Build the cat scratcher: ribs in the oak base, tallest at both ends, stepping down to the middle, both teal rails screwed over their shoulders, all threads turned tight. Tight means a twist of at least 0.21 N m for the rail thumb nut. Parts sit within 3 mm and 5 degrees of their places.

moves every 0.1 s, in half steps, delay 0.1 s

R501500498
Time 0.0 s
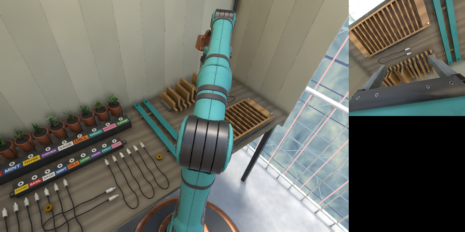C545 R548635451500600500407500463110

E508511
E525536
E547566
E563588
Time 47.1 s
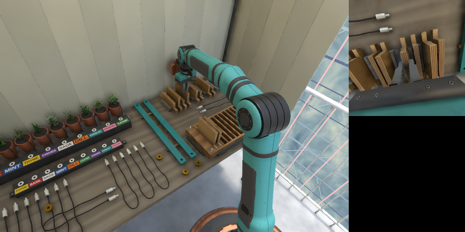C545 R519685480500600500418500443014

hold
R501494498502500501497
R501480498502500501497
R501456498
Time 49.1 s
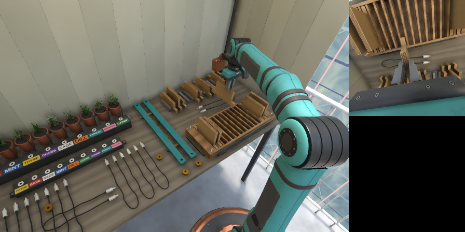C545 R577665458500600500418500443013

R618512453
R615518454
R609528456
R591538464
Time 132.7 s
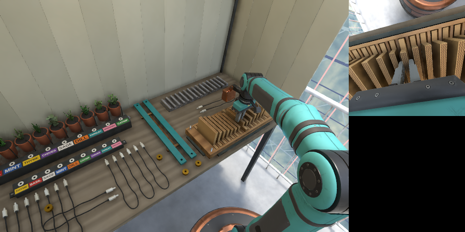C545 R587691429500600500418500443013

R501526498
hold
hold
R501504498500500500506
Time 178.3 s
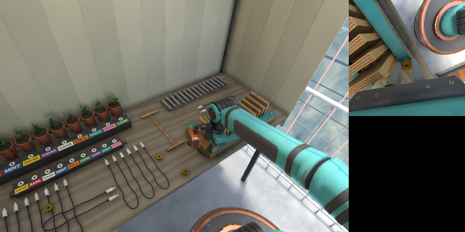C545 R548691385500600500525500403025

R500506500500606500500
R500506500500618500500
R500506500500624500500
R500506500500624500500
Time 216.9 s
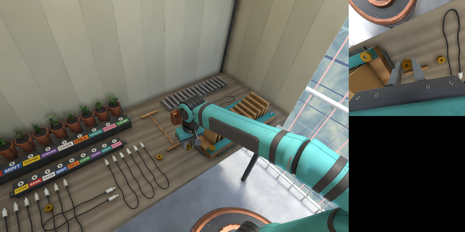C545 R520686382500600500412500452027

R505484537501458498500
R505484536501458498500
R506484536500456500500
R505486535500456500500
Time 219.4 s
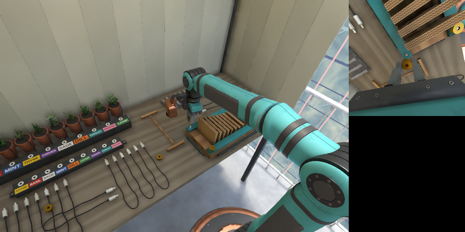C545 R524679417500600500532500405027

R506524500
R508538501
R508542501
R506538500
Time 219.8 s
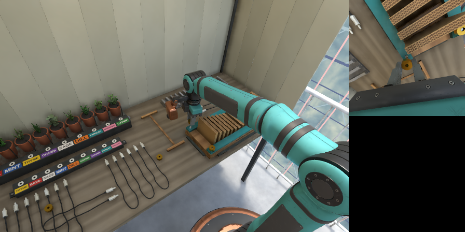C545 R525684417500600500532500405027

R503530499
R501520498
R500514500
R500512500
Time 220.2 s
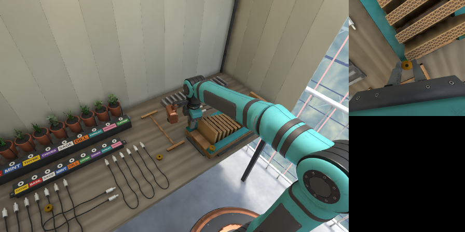C545 R525689417500600500532500405027

R501512498
R501510498
R501508498
hold
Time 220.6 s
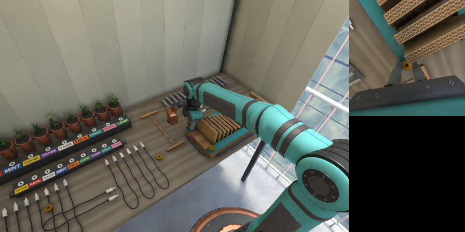C545 R525691417500600500532500405027

hold
R501504498500522500500
R501504498500550500500
R501504498500584500500
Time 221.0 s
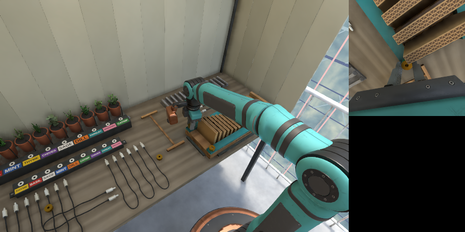C545 R525691417500600500526500403027

R502504498500606500500
R502504500502620500500
R502502500502624500500
R502502499502624499500
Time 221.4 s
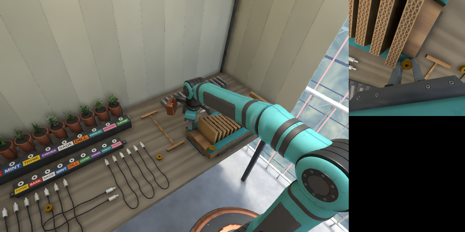C545 R525691417500600500462500408025

R502502499500624500500
R502502499500624500500
R501502498500622500500
R503502499501622498500
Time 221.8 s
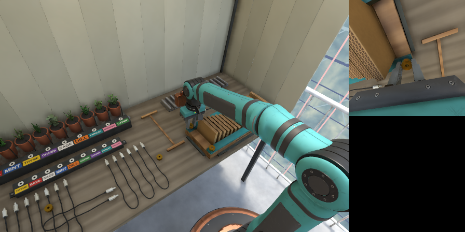C545 R525691417500600500408500461025

R503502499500622500500
R502502500500624500500
R502502500500624500500
R502502499500622500500
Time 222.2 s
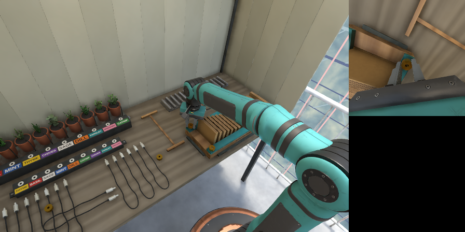C545 R525691417499600500404500527025

R502502499500618500500
R502502499500594500500
R503502500501566499500
R503502499500546500500
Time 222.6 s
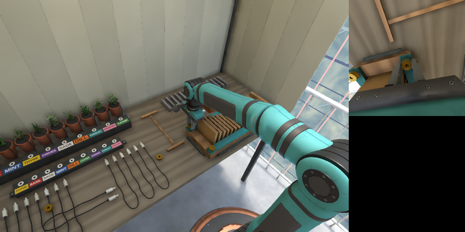C545 R525691417499600500450500586025

R503502499500542500500
R503502499500542500500
R503502499501546498500
R502502499501568498500
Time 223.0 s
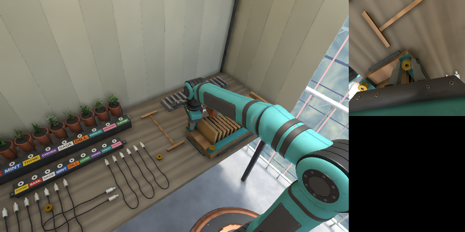C545 R525691417499600500475500597025

R502502498500594500500
R502502498500614500500
R502502498500618500500
R502502500500608500500
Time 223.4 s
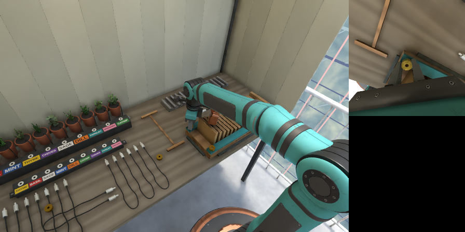C545 R525691417500600501533500594025

R502502499500588500500
R502502499500556500500
hold
hold
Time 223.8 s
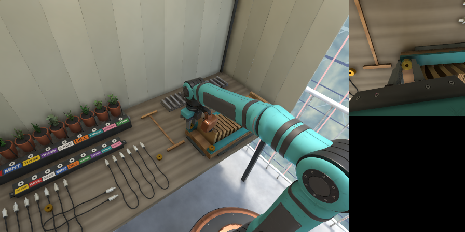C545 R525691417500600501574500567025

hold
R501500499
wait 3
R501502499500474500510
R501502499500444500506
R501502499500408500500
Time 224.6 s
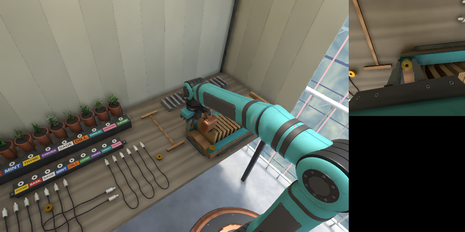C545 R525691417500600500573500569035

R502500499500386500500
R502500499500372500500
R499500498500368500500
R500500498500368500500
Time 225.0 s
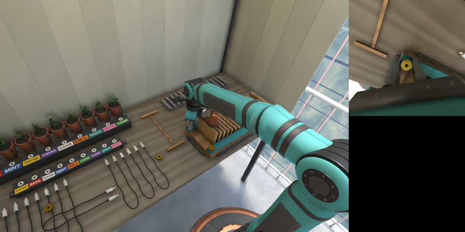C545 R525692417500600500526500597031

R500500498500368500500
R502500499500368500500
R501500498502368501500
R501500498502368501500
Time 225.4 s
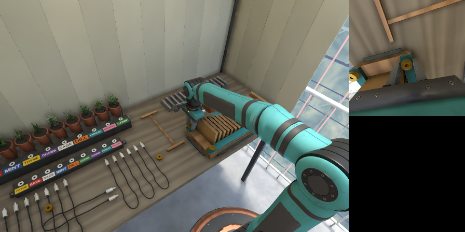C545 R525691417500600499446500584031

R500500497502368499500
R502500499502368499500
R501500498500368500500
R502500498500368500500
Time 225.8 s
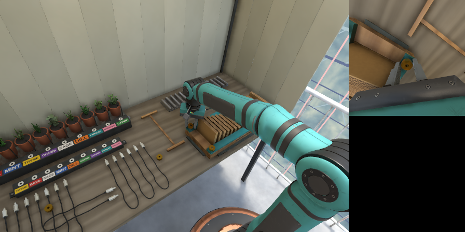C545 R525691417500600500401500517031

R500500498500366500500
R500500500500366500500
R500500500499368502500
R501500499499368501500
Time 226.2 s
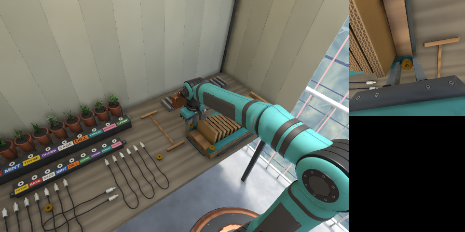C545 R525691417500600500428501430031

R502500499500368500500
R501500497500368500500
R500500498500368500500
R500500498500368500500
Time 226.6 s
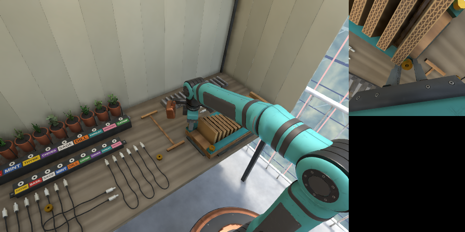C545 R525691417500600500503500400031

R500500498500368500500
R501500498500368500500
R501502498498370499500
R502500499500384500500
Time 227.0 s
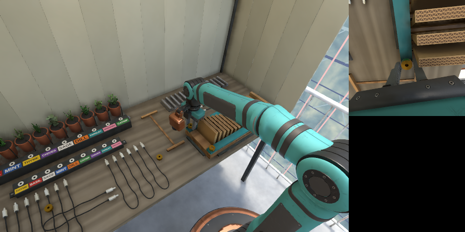C545 R525691417500600500576500435031

R502500499500404500500
R502500499500440500500
hold
hold
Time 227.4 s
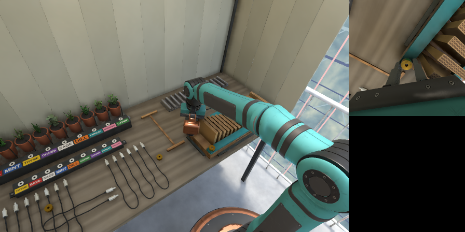C545 R525691417500600500600500492031

R500500498
hold
R500500498500504500469
R500500498500526500500
R500500498500554500500
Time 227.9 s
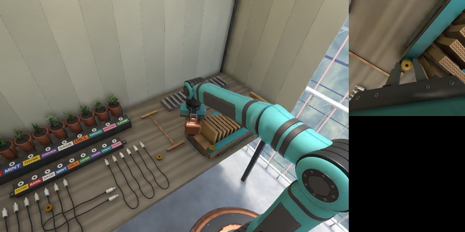C545 R525691417500600500600500494028

R500500498500590500500
R500500498500614500500
R499500498500628500500
R501500497500632500500
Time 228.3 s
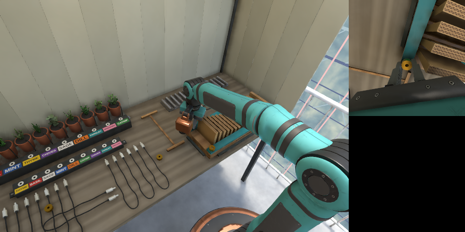C545 R525691417500600500586500449025

R501500499500632500500
R501500498500632500500
R501500498502632501500
R500500498502632500500
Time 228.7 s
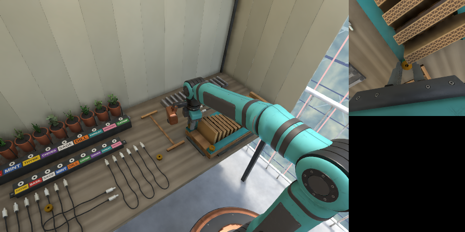C545 R525691417500600500521500402025

R500500498500632500500
R500500500500634500500
R500500500500634500500
R500500500502632499500
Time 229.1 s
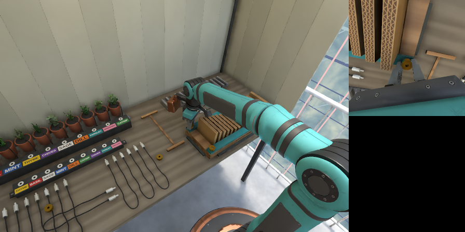C545 R525691417500600500450500413025

R500500500501632499500
R500500500502632501500
R500500500502632501500
R500500500502628500500
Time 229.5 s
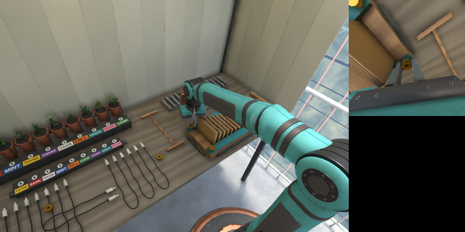C545 R525691417500600500402500479025

R500500500500602500500
R502500499500572500500
R502500499502550499500
R502500499502544499500
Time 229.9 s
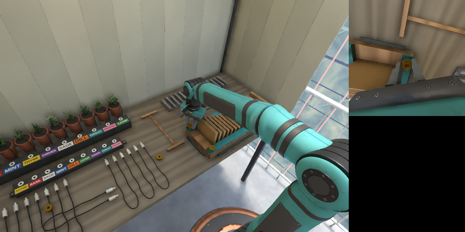C545 R525691417500600500413500549025

R502500499500544500500
R502500499500546500500
R501500499500570500500
R501500499500600500500
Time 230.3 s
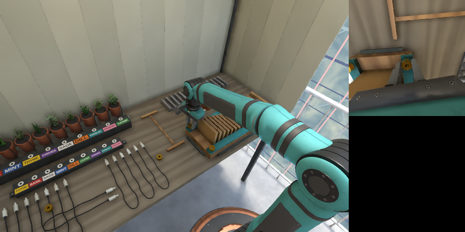C545 R525691417500600500433500575025

R501500498500624500500
R501500498500632500500
R502500499500632500500
R502500498500630500500
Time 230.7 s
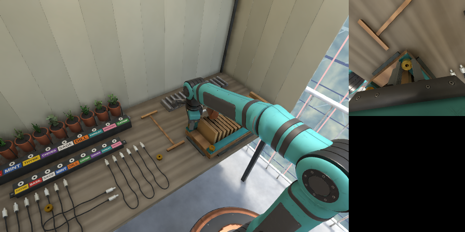C545 R525691417500600500497500600025

R502500498500618500500
R502500499500598500500
R502500499500562500500
R502500499500530500500
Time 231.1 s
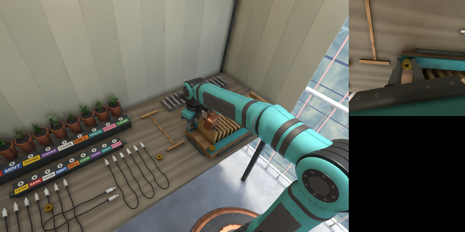C545 R525691417500600500565500576025

hold
hold
hold
R501500499500474500510
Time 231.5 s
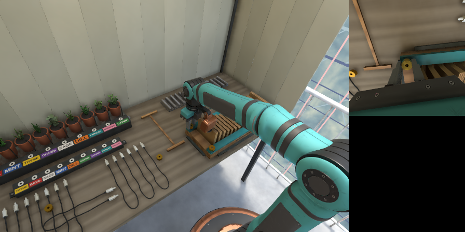C545 R525691417500600500575500566025

R501500499500444500506
R501500499500408500500
R500502497500386500500
R501502497500374500500
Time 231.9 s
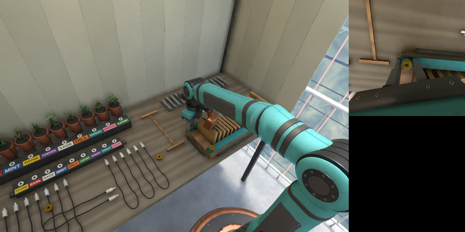C545 R525691417500600500553500585031

R501500497500368500500
R502500500500368500500
R500500498502368500500
R501500498502368501500
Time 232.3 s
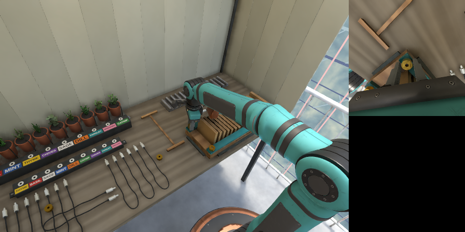C545 R525691417500600500475500597031

R501500498502368501500
R501500498500368500500
R502500499500368500500
R501500497502366499500
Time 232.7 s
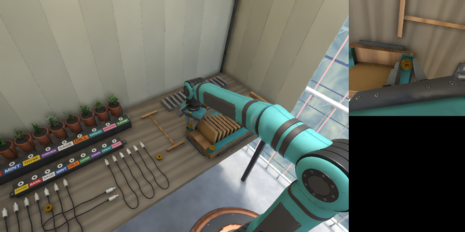C545 R525691417500600500412500547031

R501500498502366499500
R500500498500368500500
R500500500500368500500
R500500500500368500500
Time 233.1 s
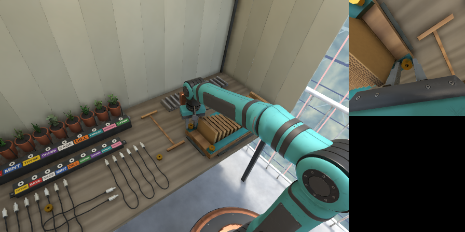C545 R525691417500600500406500465031

R501500498500368500500
R501500499500368500500
R502502499498368501500
R502502499498368501500
